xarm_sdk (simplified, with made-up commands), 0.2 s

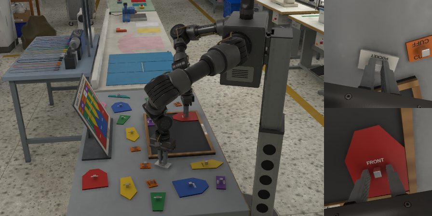R 357 -116 32, 0 0 -100, 39 -92 0, 31. L 345 380 24, 0 0 -100, 98 -18 0, 12. Base. Camera -82 1734 955, 27 -86 -42, -96 -29 -2
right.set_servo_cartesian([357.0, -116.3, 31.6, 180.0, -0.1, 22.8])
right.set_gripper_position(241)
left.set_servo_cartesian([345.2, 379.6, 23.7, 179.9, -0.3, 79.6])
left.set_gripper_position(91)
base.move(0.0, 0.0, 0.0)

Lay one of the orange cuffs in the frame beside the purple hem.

right.set_servo_cartesian([359.7, -120.4, 55.5, 180.1, -0.2, 22.8])
left.set_servo_cartesian([348.6, 371.9, 50.5, 179.9, -0.3, 78.1])
left.set_gripper_position(0)
